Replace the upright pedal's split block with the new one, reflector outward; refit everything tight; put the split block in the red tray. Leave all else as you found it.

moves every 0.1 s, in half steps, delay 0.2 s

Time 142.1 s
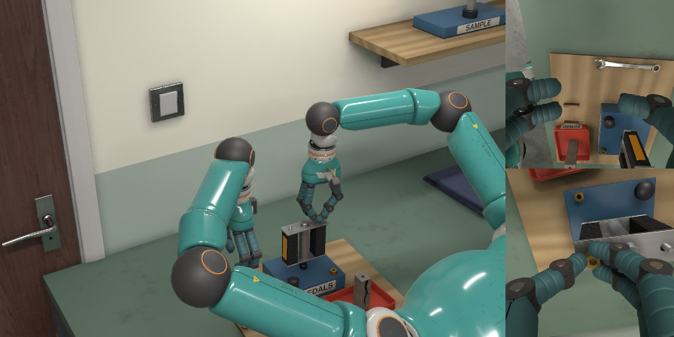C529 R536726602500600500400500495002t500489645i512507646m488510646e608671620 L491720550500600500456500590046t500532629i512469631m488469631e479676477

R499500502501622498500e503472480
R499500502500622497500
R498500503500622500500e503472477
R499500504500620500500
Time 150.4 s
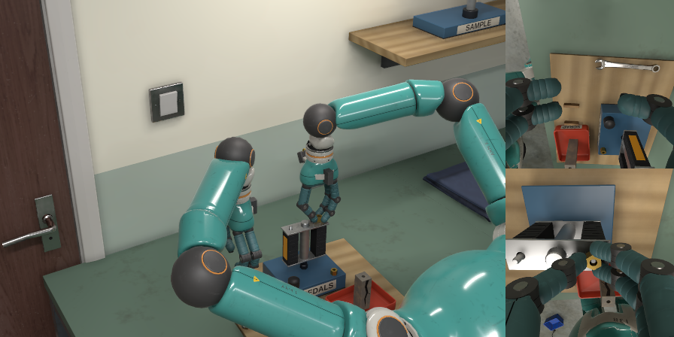C529 R534727602500600500590500544002t500490646i512508646m488510647e608663613 L491720550500600500456500590046t500532629i512469631m488469631e479675477

hold
hold
R500500500t500507497i500495498m500493497
R500498500500496500500t500502499i500498499m500498499
R503494500499482502500t500499500i500501500m500501500
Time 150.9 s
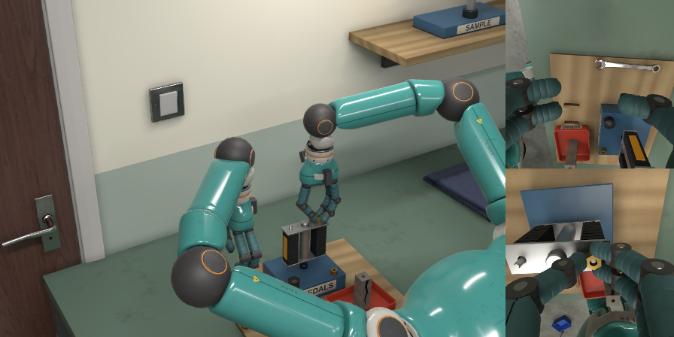C529 R534727602500600500590500543002t500490646i512508646m488510647e608663613 L491720550500600500456500590046t500532629i512469631m488469631e479675477

R503492500499460502500t500498500i500502500m500502500
R503492500500426500500t500497500i500503500m500503500
R503494500502396501500t500497500i500504500m500505500e499518517
R503498500499382502500t500495499i500507500m500507499
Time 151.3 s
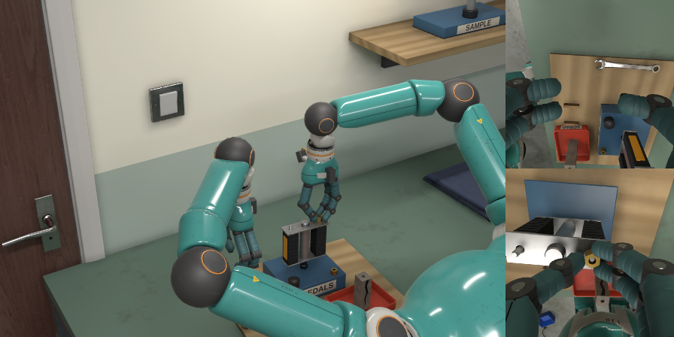C529 R535726602500600500573500568008t500486647i512511647m488512648e608665615 L491720550500600500456500590046t500532629i512469631m488469631e479675477

R503500500499378502500i500505500m500505499
R503502500499378502500t500498499i500503500m500502499e496524517
R503500500502378501500
R501500498502380501500
